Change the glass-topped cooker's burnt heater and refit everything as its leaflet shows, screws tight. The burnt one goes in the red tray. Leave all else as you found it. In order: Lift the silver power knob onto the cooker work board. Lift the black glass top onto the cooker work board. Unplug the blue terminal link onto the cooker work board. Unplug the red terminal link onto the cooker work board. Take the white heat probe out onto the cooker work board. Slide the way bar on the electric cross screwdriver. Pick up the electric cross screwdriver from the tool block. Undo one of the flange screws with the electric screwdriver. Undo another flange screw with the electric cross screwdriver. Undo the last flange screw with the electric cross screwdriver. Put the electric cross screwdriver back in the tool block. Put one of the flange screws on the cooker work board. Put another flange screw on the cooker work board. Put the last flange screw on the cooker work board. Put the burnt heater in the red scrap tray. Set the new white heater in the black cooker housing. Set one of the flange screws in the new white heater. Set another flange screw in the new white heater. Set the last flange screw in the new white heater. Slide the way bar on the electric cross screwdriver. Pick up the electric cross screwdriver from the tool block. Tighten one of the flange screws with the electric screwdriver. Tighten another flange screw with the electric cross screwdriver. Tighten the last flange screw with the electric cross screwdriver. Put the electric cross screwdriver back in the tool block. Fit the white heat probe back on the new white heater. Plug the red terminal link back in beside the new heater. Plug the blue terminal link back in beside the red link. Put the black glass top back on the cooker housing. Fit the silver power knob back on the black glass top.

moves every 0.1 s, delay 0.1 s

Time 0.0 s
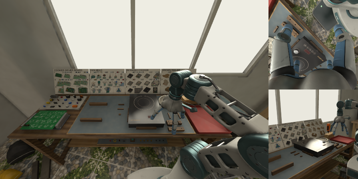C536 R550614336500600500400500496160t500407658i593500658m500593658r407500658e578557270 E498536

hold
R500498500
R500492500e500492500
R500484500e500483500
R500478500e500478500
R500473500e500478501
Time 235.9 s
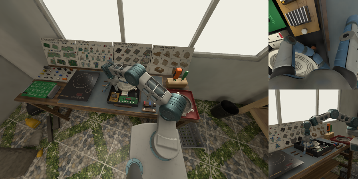C555 R455681382508600504461500592004t500489627i620500641m500512627r382500643e501590337 E503555

Rt500495500m500505500
Rt500492500i501500499m500508500r498500499
Ri502500498m500506500r496500496
Rt500497500i503500497m500503500r495500496
hold
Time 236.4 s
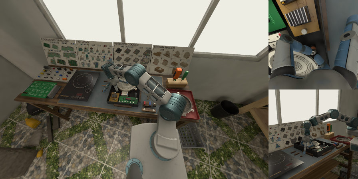C555 R455681382508600504461500592017t500482627i621500641m500518627r380500642e501590337 E503555

R500497500
R500491500i501500499
R500481500r499500499
R501472500e504490496
R505465497500499500500
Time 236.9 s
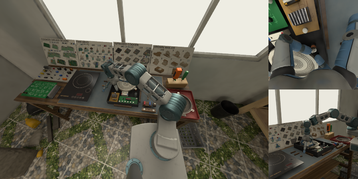C555 R455677382508600504461500592019t500481627i624500638m500519627r377500639e502588336 E503555

R512459493500497499500
R524464486500494499500
R537481478500491500500
R546495473500489500500
R548500472499488500500
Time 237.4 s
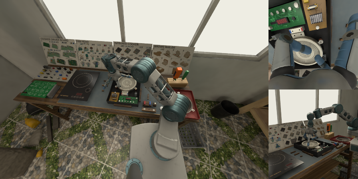C555 R465659376508600505454499589019t500481627i624500638m500519627r376500638e513575329 E503555

R547502471499488500500
R547502472499488500500
R548502472499488500500
R547502472498488500500
R547502472498488499500
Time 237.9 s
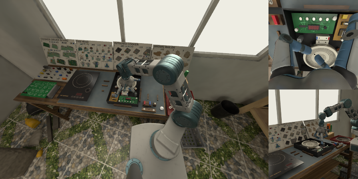C555 R489660361506600507435498576019t500481627i624500638m500519627r376500638e536563316 E503555

R547501472499488499500e535487471
R547501472499488500500
R548502471499488500500
R547503472499488500500
R547502472499488500500
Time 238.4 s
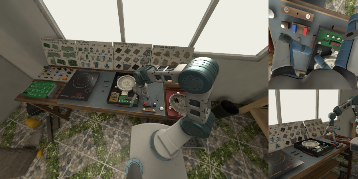C555 R515662346504600507419499559019t500481627i624500638m500519627r376500638e554556301 E503555

R546504471499489500500
R544510471499490500500
R535520471499491500500
R524531473499494499500
R513534478
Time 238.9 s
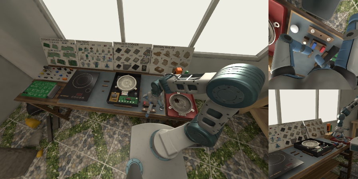C555 R537667331502600507409499542019t500481627i624500638m500519627r376500638e568551287 E503555

R505528485
R502518490500500500500
hold
hold
hold
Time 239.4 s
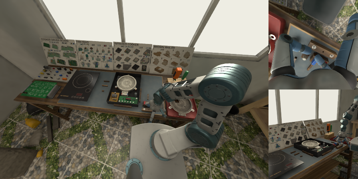C555 R541679323503600506408500539019t500481627i624500638m500519627r376500638e564553290 E503555

hold
R500510500
R499518499e488510510
R499518500
R500513499
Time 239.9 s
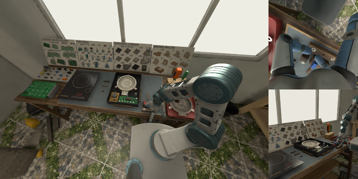C555 R541684323503600506408500540019t500481627i624500638m500519627r376500638e562555292 E503555

R500507500
hold
R500502500t500500501
Rt500500502
Rm500501502
Rt500499502
hold
R500503500t500498502
Rt500498503m500501503
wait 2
Rt500504502m500496502
Rt500504501m500496501
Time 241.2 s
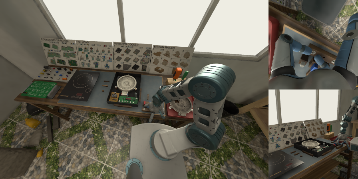C555 R541686323502600506408500539017t500482627i624500638m500518627r376500638e560557295 E503555

Rt500504501m500496501
Rt500504501m500496501
Rt500504502m500496502
Rt500499501m500500501
Rt500500499i497500503m500498498r502500501
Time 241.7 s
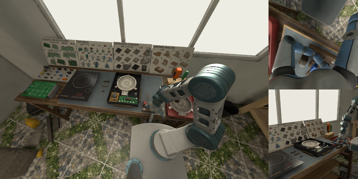C555 R541686323502600506408500539006t500488627i624500638m500513627r376500638e560557295 E503555

Rt500501497i494500505m500496496r506500505
Rt500502499i493500506r507500506
Ri493500505m500497498r507500505
Ri493500505r507500505
Ri493500505r507500505
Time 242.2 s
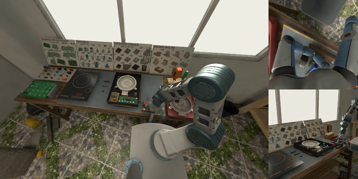C555 R541687323502600506408500539007t500487626i617500644m500513626r383500644e560557295 E503555

Ri493500505r507500505
R500501500i493500505r507500505
R500499500i493500504r507500505
R500496500i493500504r507500505
Ri492500504r507500504
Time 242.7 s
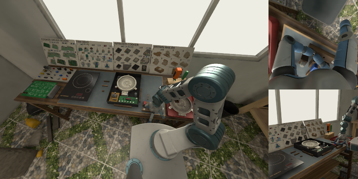C555 R541686323503600507408500539007t500487626i607500651m500513626r389500648e560557294 E503555

Ri493500504m500496497r507500504
Rr506500503
Ri497500502r506500503
Rm500496498r505500503
hold
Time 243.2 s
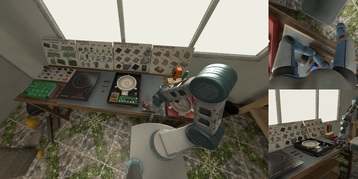C555 R541685323503600507408500539006t500487627i598500656m500513626r397500653e560556294 E503555

hold
R500496500t500503498m500496497r503500501
R500493500
R497494500
R494498500r502500501
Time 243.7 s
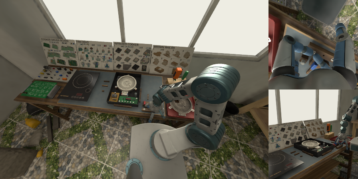C555 R541684323503600507408500539006t500487627i598500656m500513627r401500655e561555293 E503555

R495503501
R498506501
R500505500
R500502500t500501500i501500499m500498499r499500499
R500499500i502500499m500497499r498500499
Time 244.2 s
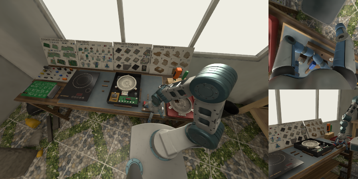C555 R539684323503600506408500540004t500489625i598500656m500511625r403500656e560556294 E503555

R500495500t500502500i501500499r499500499
Rt500501500i503500498m500498499r497500499
Ri505500497r495500498
Rt500502499i506500497r494500497
hold
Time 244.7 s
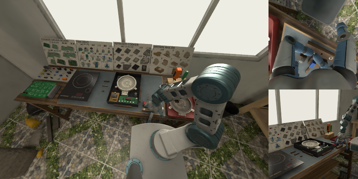C555 R539683323502600506408500539004t500489627i601500654m500511627r399500654e561555293 E503555

Ri504500498r496500498
R500498500i502500499m500497498r498500499
R500494500i500500499r500500499
R500488503t500501499i501500500m500498499r500500499
R500482507i502500499r498500499
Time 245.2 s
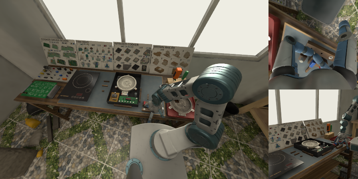C555 R539682323502600506408500539003t500489627i606500652m500511627r394500652e561554292 E503555

R498473513i504500498m500499499r495500498
R497463519i505500497r494500497
R494461526499499500500t500501500i506500496r495500496
R488466533499498500500i505500496r494500495
R481477540498497500500i504500497r495500496
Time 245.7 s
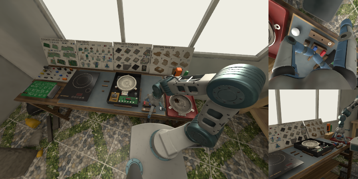C555 R538666331502600506408499539003t500489627i611500649m500512627r389500649e568550288 E503555

R475490544498497500500i503500497
R472499546498496500500i503500498
R471503545498496501500e476518539
R471503545499496501500i502500499r499500499
R472503544499496501500i501500499
